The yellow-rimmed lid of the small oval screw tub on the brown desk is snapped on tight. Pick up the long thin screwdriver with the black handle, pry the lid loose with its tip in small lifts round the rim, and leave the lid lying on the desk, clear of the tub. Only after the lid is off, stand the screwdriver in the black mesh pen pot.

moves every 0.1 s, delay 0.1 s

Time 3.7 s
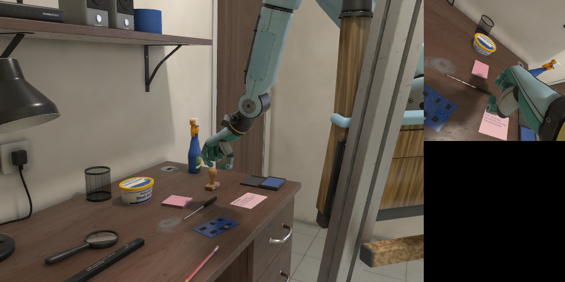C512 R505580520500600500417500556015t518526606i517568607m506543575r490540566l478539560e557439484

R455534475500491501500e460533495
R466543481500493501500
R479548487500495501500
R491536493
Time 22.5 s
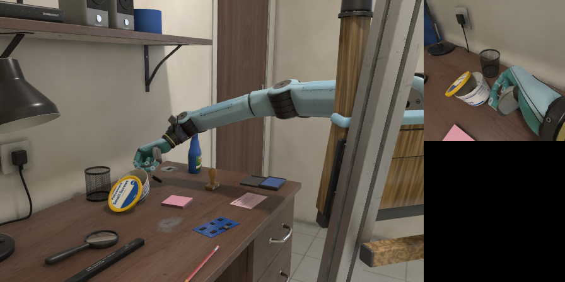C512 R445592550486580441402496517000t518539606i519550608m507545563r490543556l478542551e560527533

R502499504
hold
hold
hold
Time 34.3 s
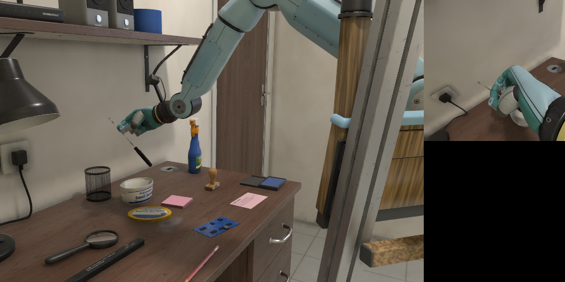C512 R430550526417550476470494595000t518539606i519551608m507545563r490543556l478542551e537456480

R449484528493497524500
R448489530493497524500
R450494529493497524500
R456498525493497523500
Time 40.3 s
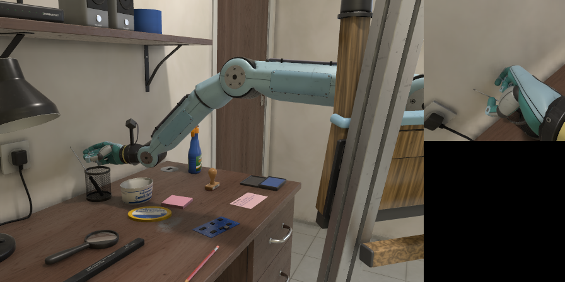C512 R399575539408522469466493594021t517521606i517570608m506544574r490540563l478540558e524510497

Rr500500502l501500501
Rt500501500
R510493502l500499501
R525483506
R540474508e516452512
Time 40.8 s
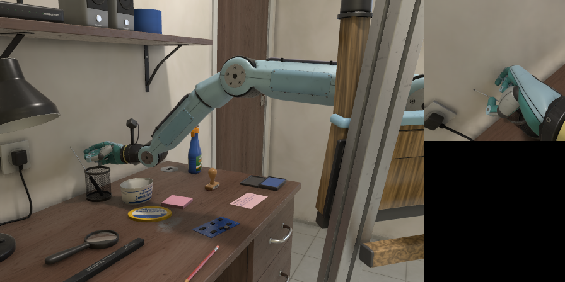C512 R400574539408522469466493594020t517523606i517571607m506543574r490540566l479539559e524509497

R549470507500499500500e521443511
R553469504e523442509
R554469501e524444506
R555468500
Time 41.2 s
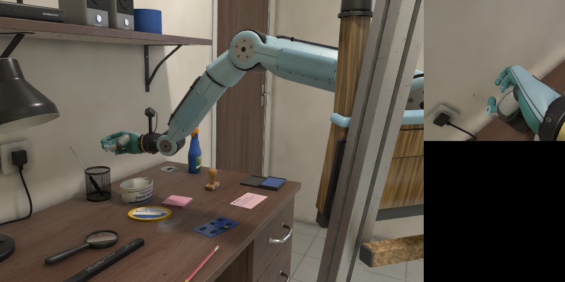C512 R415565542408522468466493594019t517523606i517571607m506543574r490540566l478539560e529493500

R555468499
R555468500
R554469500
R545474500
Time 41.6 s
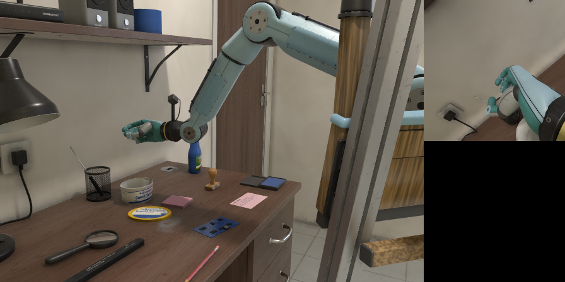C512 R433555542408522469466493594019t517523606i517571607m506543574r490540566l478539560e538475502

R529483499
hold
hold
hold
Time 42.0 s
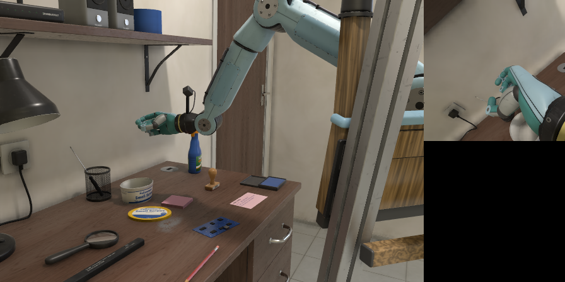C512 R442550542408522468466493594019t517523606i517571607m506543574r490540566l478539560e545466503

hold
hold
hold
hold
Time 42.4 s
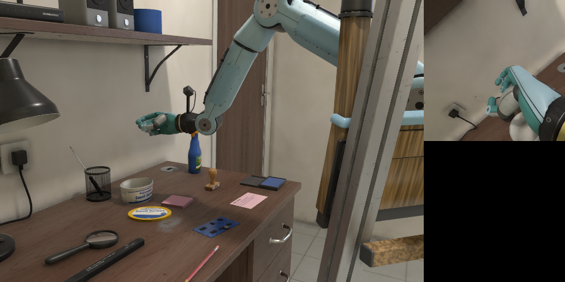C512 R442550542408522468466493594019t517523606i517571607m506543574r490540566l478539560e545466503

hold
hold
hold
hold
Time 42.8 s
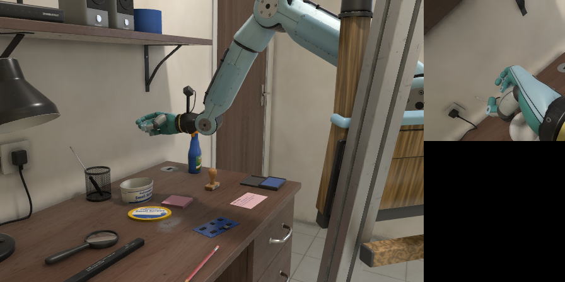C512 R442550542408522468466493594019t517523606i517571607m506543574r490540566l478539560e545466503

done
